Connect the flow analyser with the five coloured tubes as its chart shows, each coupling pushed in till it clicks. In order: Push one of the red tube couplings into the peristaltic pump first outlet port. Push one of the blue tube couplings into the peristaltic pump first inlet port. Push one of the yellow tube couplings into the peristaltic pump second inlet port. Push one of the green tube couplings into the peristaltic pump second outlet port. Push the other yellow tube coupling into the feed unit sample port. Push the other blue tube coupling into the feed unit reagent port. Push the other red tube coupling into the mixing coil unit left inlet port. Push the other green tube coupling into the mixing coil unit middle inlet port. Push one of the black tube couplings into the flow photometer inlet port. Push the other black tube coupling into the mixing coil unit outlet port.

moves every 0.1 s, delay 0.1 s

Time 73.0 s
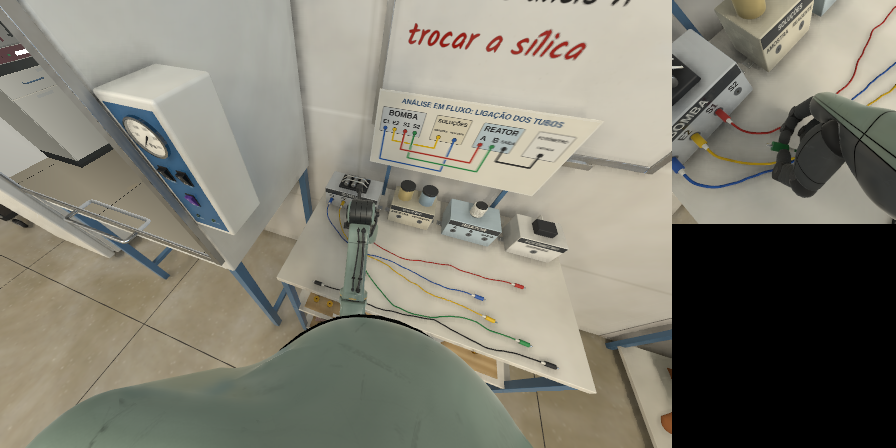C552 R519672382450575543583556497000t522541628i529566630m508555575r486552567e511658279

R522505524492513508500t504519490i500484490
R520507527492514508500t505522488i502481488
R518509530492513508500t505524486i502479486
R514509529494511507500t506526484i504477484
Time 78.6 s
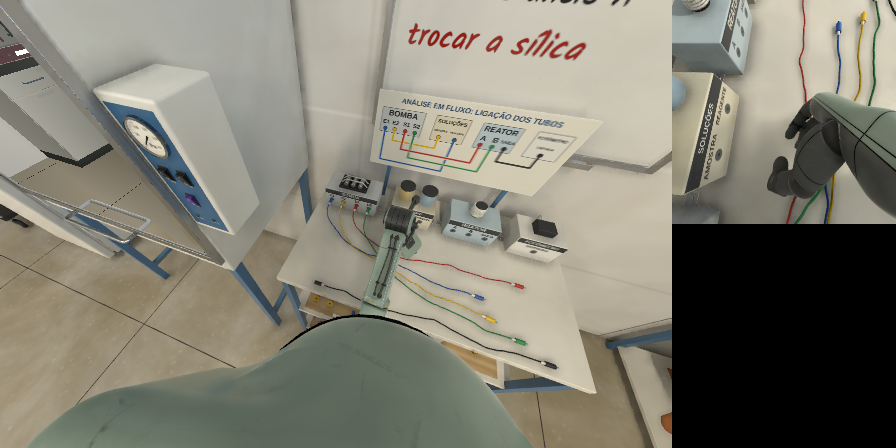C552 R563673371488574566569555452020t522529629i522584631m508552589r486548580e519658277

R534502464496514491500
R534502464495515492500
R534502464494515493500
R535502463493515493500
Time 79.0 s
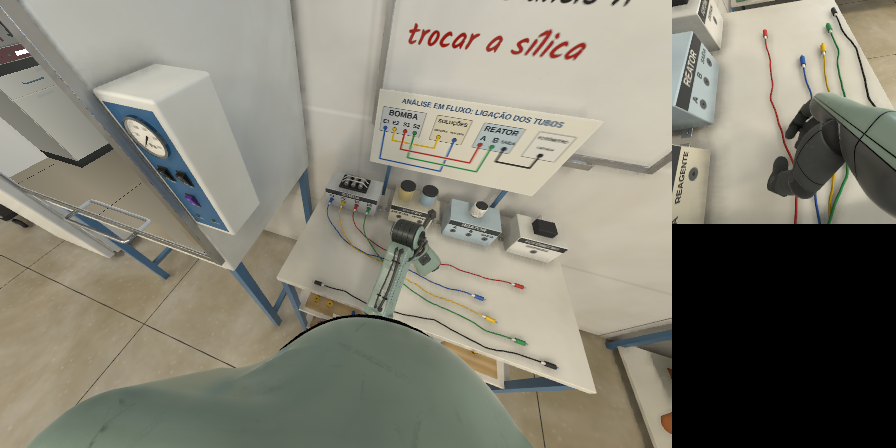C552 R580674355511577562562544435020t522529629i522584631m508552589r486548580e518660270

R535501464491514494500
R535501464490514495500
R535501464489514496500
R535501464488513497500
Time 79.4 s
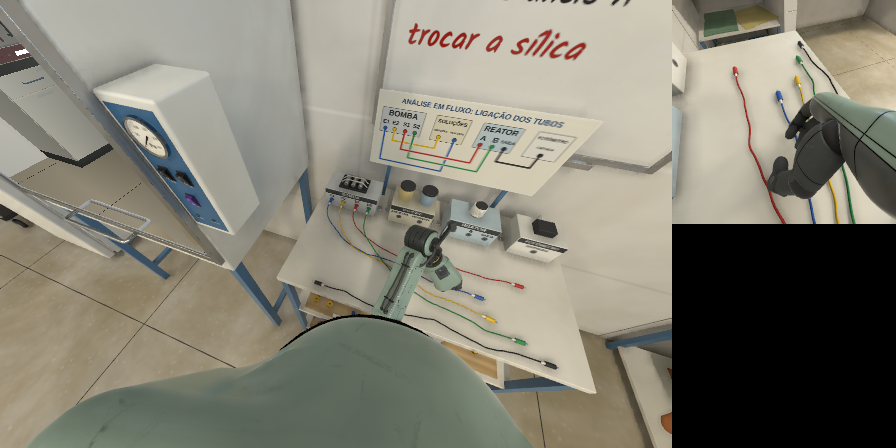C552 R596675338529583548550529418020t522529629i522584631m508552589r486548580e521660269

R535502464488512498500
R535502464488512499500
R534504464488511500500
R534507465488510501500
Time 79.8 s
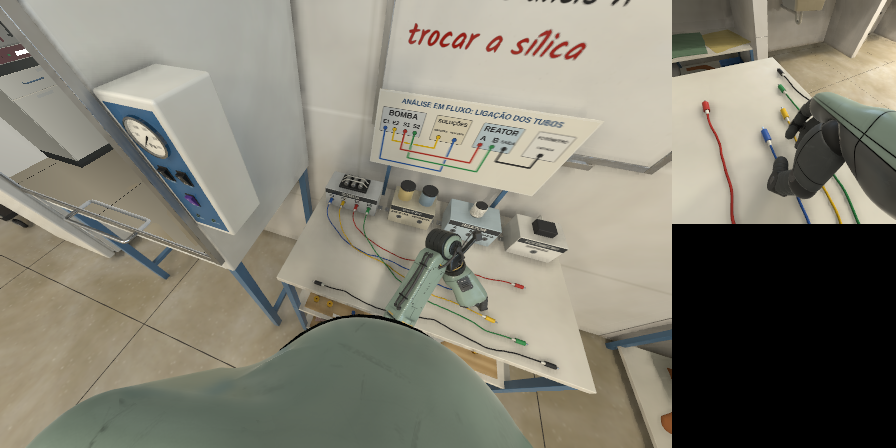C552 R611676321537589527534513407020t522529629i522584631m508552589r486548580e527659271

R529509469490508501500
R522510476492506502500
R514509485494504502500
R506504494
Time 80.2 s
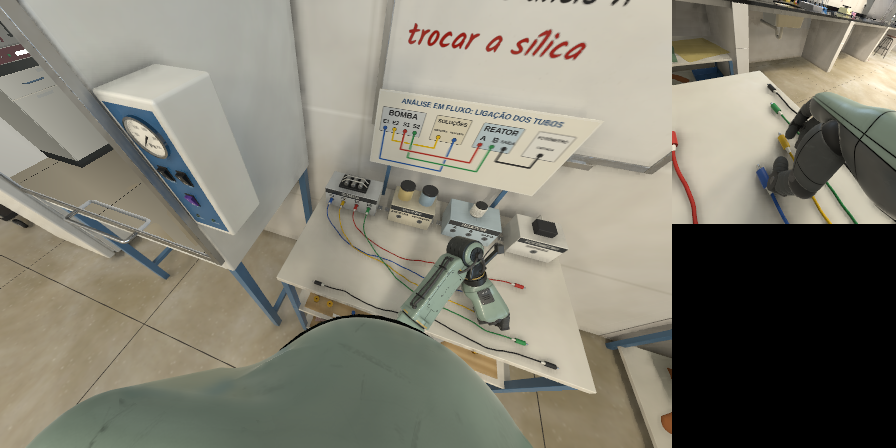C552 R623680308536593510524501403020t522529629i522584631m508552589r486548580e533657273

hold
hold
hold
R501503491500497500500t500501500i500499500
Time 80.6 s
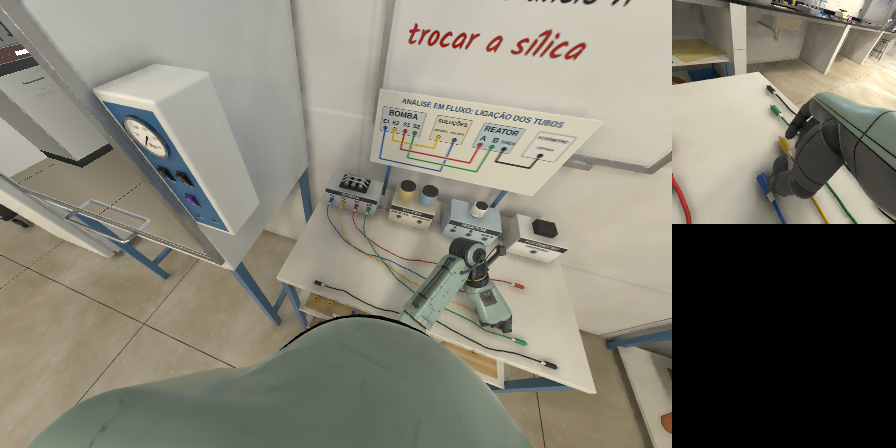C552 R624681307536593509523500403020t522529629i522584631m508552589r486548580e535656273

R502507484500495500500t500504499i500496499m500500498r500500498
R502511487t500501500i500499500m500501500r501500500
R501514493t500503499i500497499m500500499r500500499
R500513498t500501500i500498500m500500501r500500501
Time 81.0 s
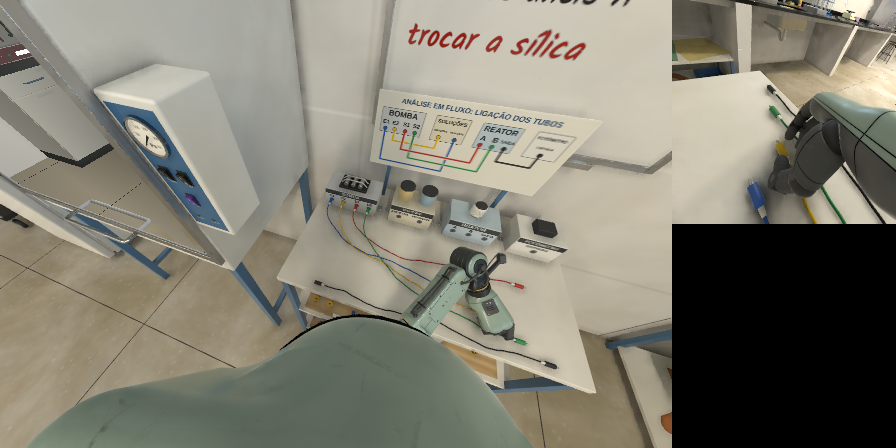C552 R624684302535593511528500404017t522531628i523582630m508553589r487548579e532658269

R500509500t500503500i501495500m500500501
R500504500t500503501
Ri501496501
R500502500i500496501
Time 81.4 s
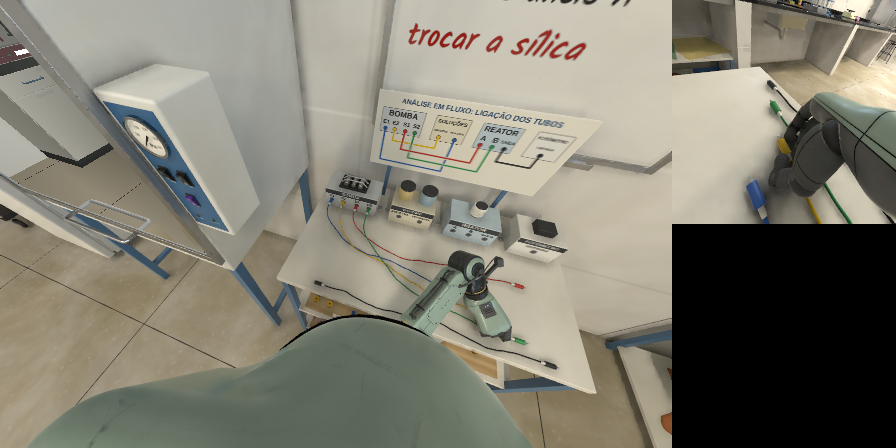C552 R625687302536593511528500404012t523534628i524578630m508552589r487549580e531658268

Rt499503500i500495500
Rt499503500i500495500
Rt500498500i501495500
Rt500500499i500498499
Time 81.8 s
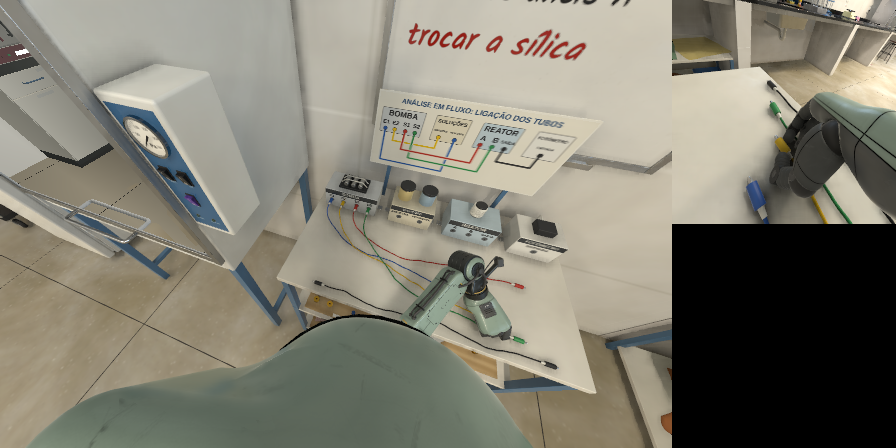C552 R625687302536593510528500404008t523536628i524573631m508553589r487549580e531658268

Rt500504499i501496498m500500498r500500498
Rt500508498i501493497m500500496r500500496
Rt500509497i501492496
Ri501493497m500500496r500500496
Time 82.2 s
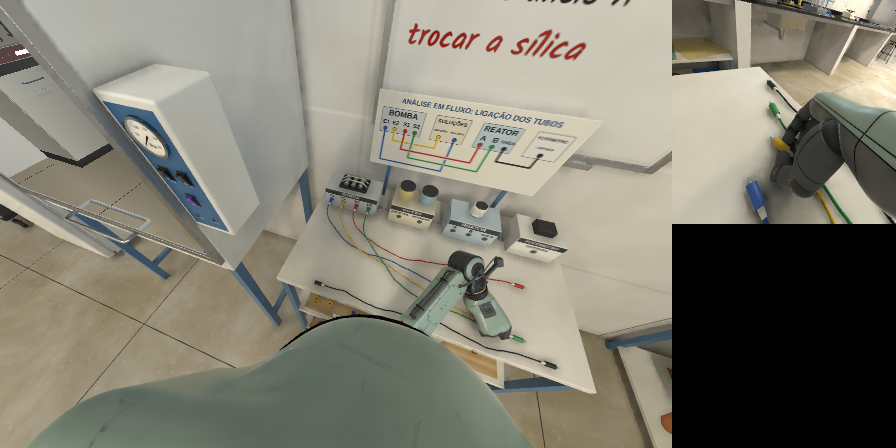C552 R624687301536593510527500404003t523539627i525570629m508553586r487549577e531659267

Rt501507498i501493497m500500496r500500497
Rm500500496r500500497
Rm500500496r500501497
Rt501507498i501492497m500500496r500501497
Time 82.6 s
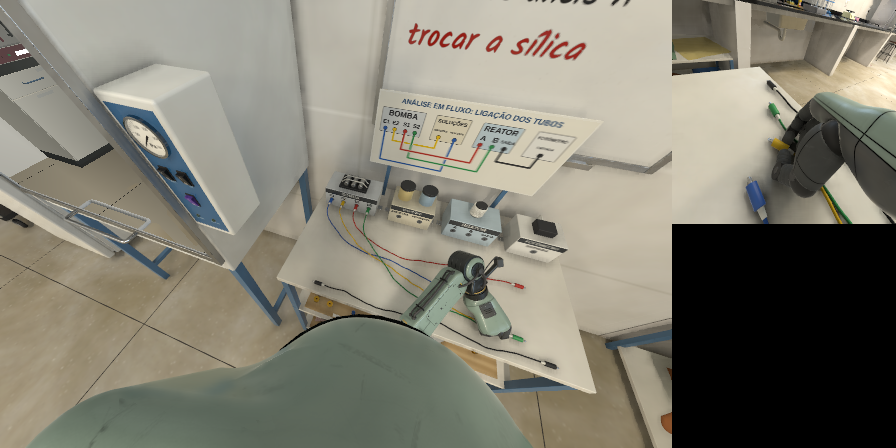C552 R625687301536593510527500404001t522541627i525569629m508553582r487549573e531658268

Rr500501497
Rm500500497r500501497
R500500501t501510496i502489495m500501498r500501498
R500491501500499499500t503519491i504482490m500501500r500501500
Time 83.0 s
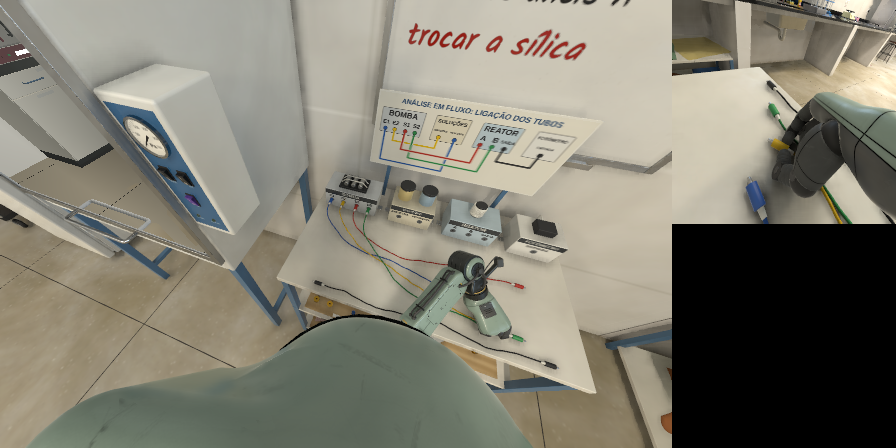C552 R625687301536593510527500404000t522541627i525568630m508553577r487550569e531658268

R498481502501497498500t504526485i505476483m500501500r500501500
R491476512501495498500t504523488i505479486m500501499r500501499
R483477523501493498500t504519491i504482489m500501497r500501497
R477484532502491498500t504514494i503485492
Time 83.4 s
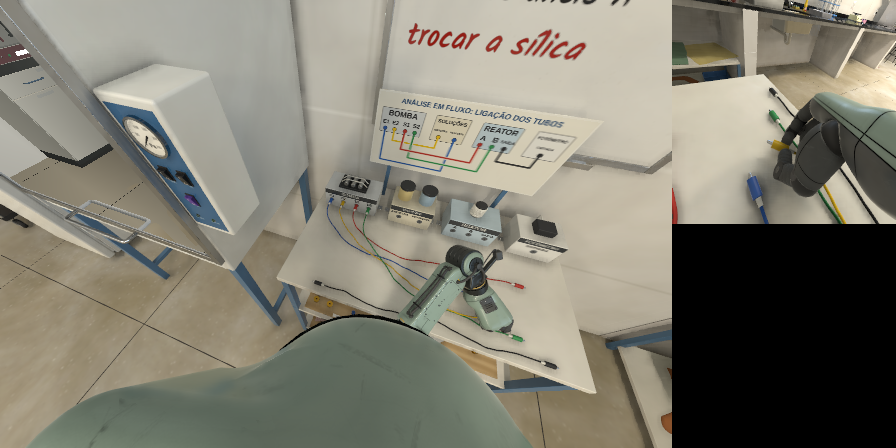C552 R622679306537592513533500406000t521543627i525567630m508554576r487552568e530659268

R474493537502490498500t504517491i504483489
R473499538501489498500t504520489i504480487r500500501
R473501538501488499500t505523487i505478485m500500501
R473501538501488499500t505525485i505476483
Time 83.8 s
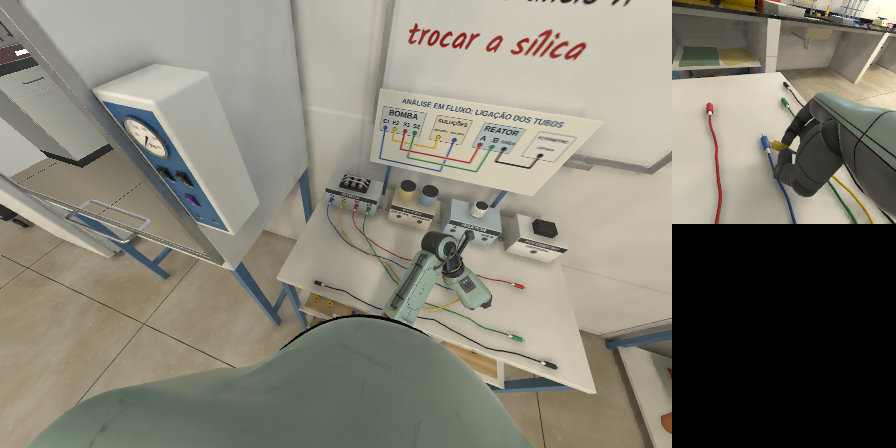C552 R610676322538590521548500412000t521543628i525567631m508555574r487552567e525659270

R473501538501487500500t505526484i505475482
R473501538500487501500t505524486i505477484
R473500539499487501500t505526484i505475482
R473500539499487501500t506526484
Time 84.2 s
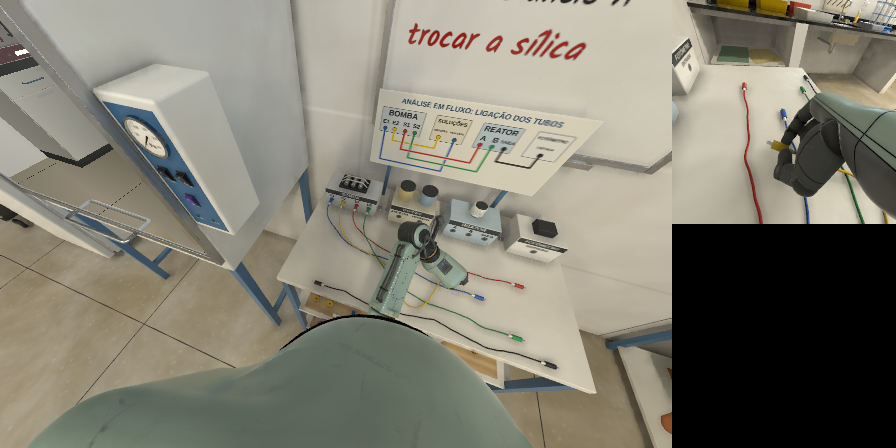C552 R598676340533590528564500423000t520543628i525567631m508555575r487552567e521659273

R473501539499487502500
R473500539498487503500
R473500538497487503500
R473500539497488503500
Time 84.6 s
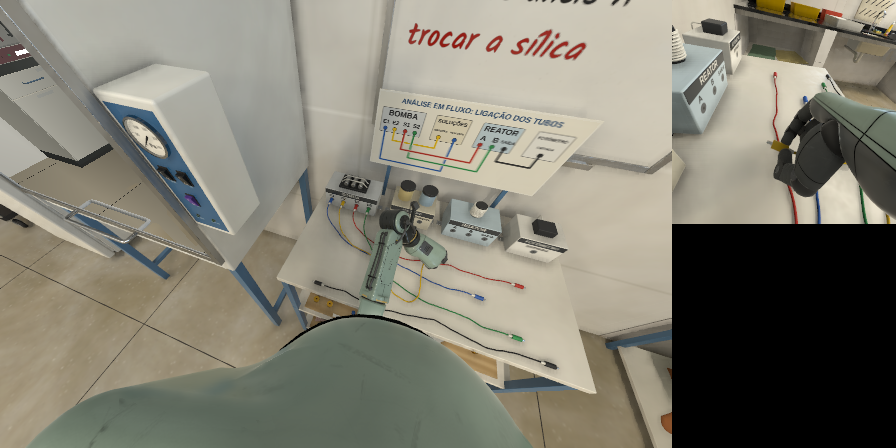C552 R585676357525592530578499437000t520543628i525567631m508555575r487552567e519657279

R473501539497489503500
R473500539496489503500t505523486i505477484
R473500539496489503500t506526484i506475482
R475500538496491503500
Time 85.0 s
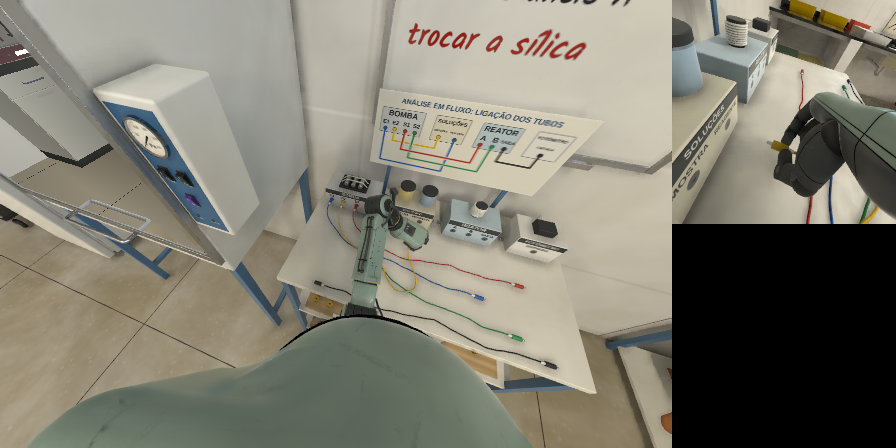C552 R572677375516595528587499451000t520543628i525567631m508555575r487552567e517653290

R478501537497493503500
R486502532
R494503523500499501500
R498502512
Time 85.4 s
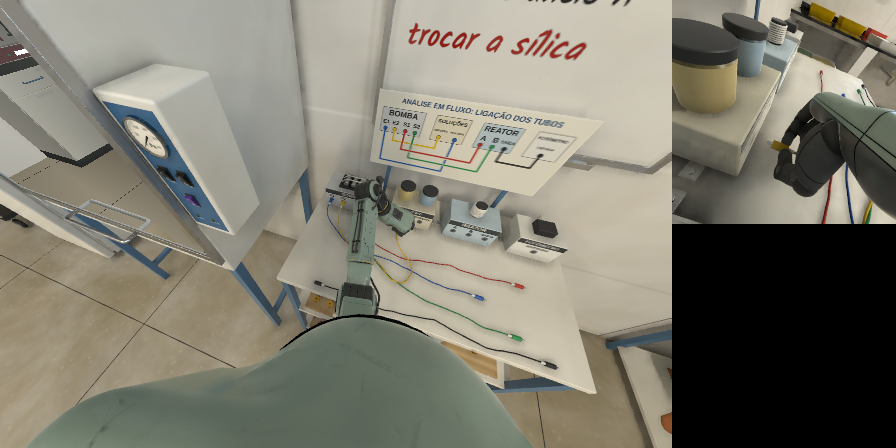C552 R564678390512596524591500459000t520543628i525567631m508555575r487552567e515646301

hold
Rt506524485i506476483
Rt505521488i505480486m500500499r500501499
R500500500t505517491i504483489m500501497r499501498
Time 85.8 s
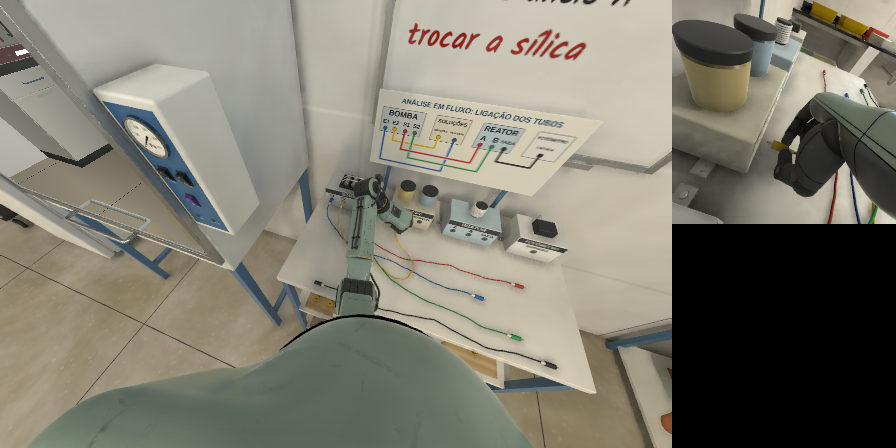C552 R564678392511596525591500459000t520543628i525567631m508555575r487552567e515645304

R501500503500501500500t504513494i503487492m500500498
R502500506500503499500t504512495i503488493
R503499507t503512494m500499502r500500501
R503499507
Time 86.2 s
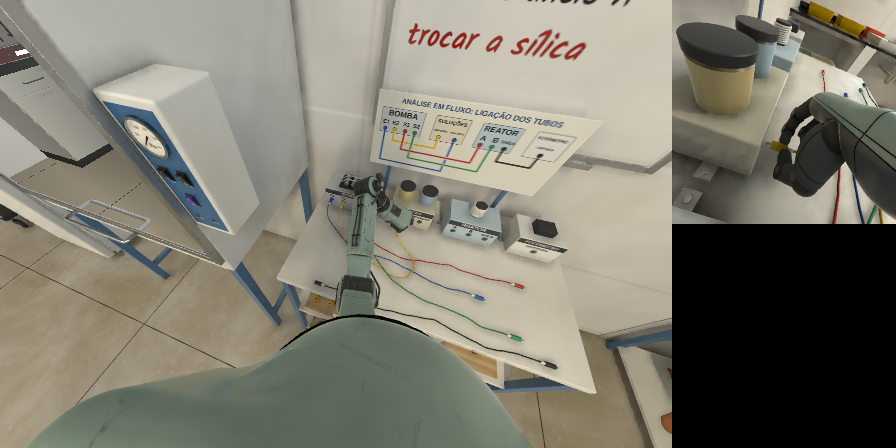C552 R564678393512596524590499456000t521542628i528567631m508555573r486552566e516644305

R503500506
R502499508t505515492i499486491r500499501
R502499510t507518490i500483489
R503499511501500500500t508520488i500481487
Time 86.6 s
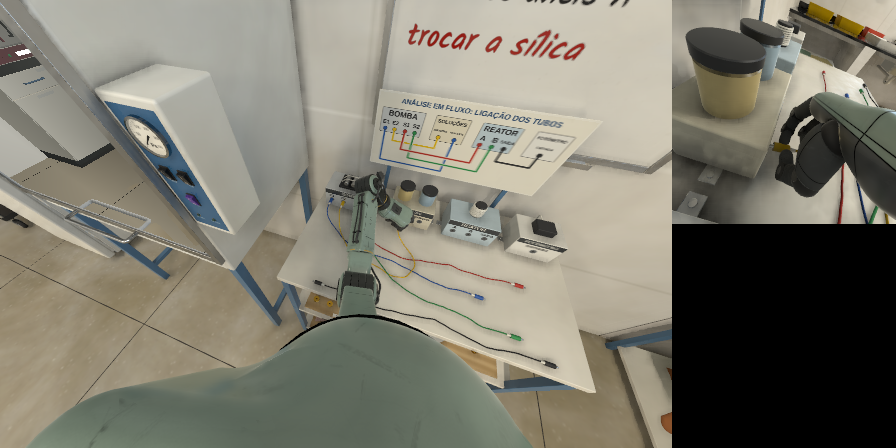C552 R565678395513596524590499456000t518543628i529567630m508554575r486552567e516642308

R503499512t509522487i501479486
R503498512502500499500t509524485i504476483
R502498511t509525485i505475482
R502498510
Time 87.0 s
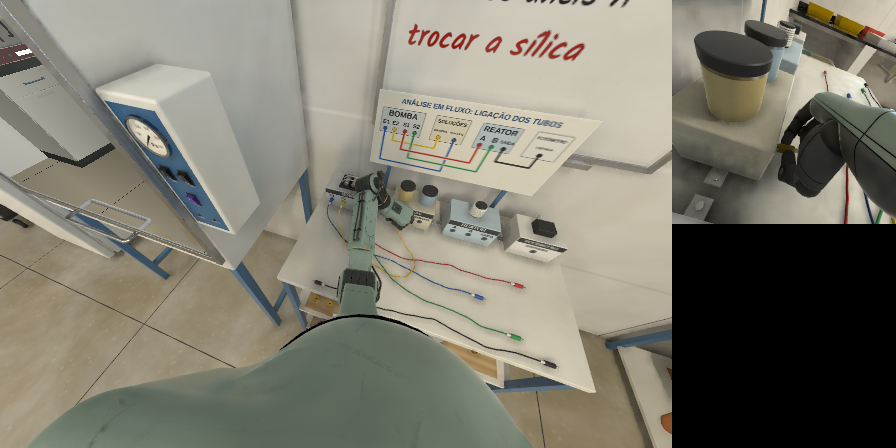C552 R566679397513596525590499456000t515544627i525567630m508554575r486552567e517641310

R501498509
hold
hold
R498499502
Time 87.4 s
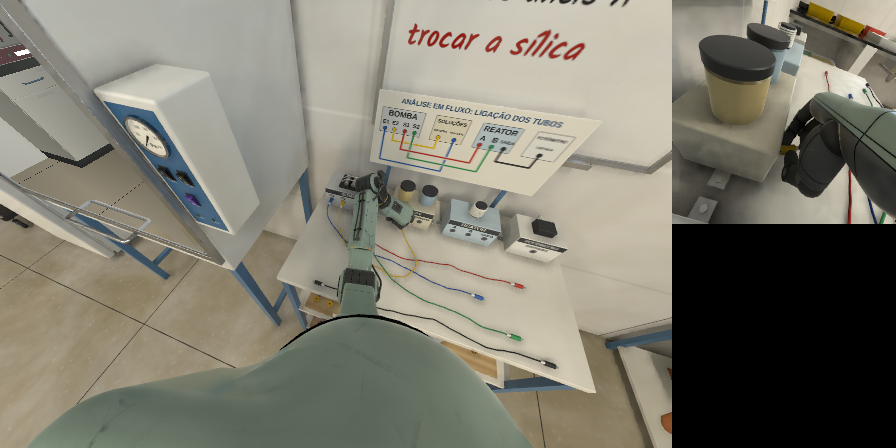C552 R567678398513596526590500456000t511545626i525565630m508554575r486552567e517641310

R498500496
R499501490
R499501488t515521488i504480486
R499500492t514517491i503484489m500501499r500501498
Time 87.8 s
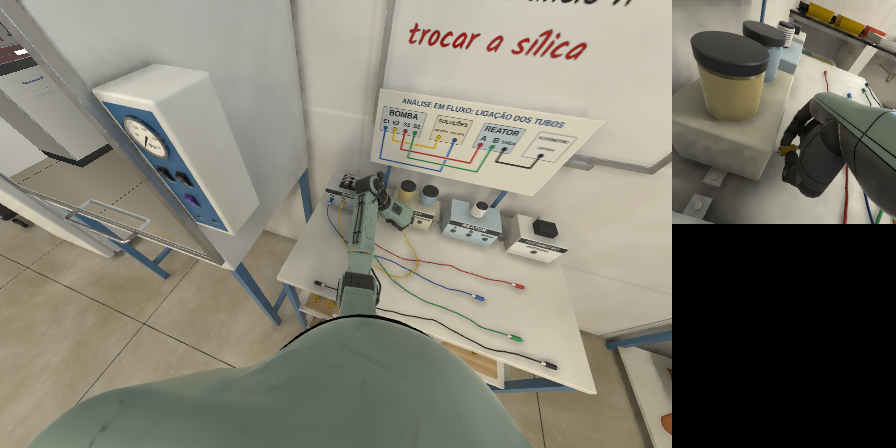C552 R566678395513596526590500456000t510545626i526565630m508554575r486552567e516642307

Rt514513494i502487492m500501498
Rt513510496i501491494
R500500500m500499500
Rm500499501r500500501
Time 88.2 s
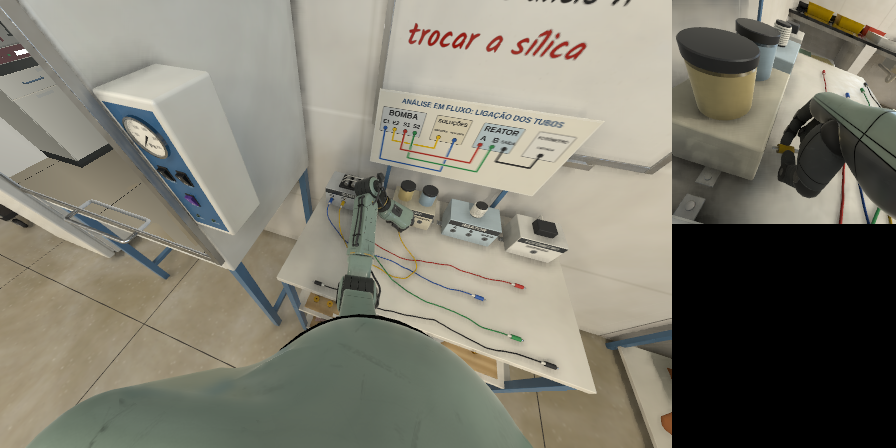C552 R566678394513596526590499456000t517543628i524567631m508555573r486552566e516643305

R496501492500496500500
R491503480500491501500
R490509476501491501500t504514493i503487492m500500501
R493516481t504516491i503484490
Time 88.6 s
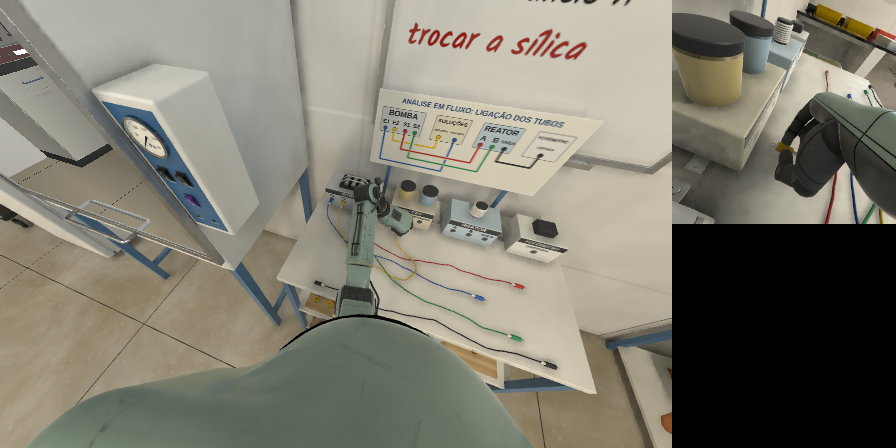C552 R563680388510596527593500464000t519542628i524567631m508554574r486552566e515647300

R496518490t505519490i504482488m500500501r500499501
R499514497t505521488i502480486
R500508500t505517491i502484490m500500499r500500499
Rt504513494i502487492
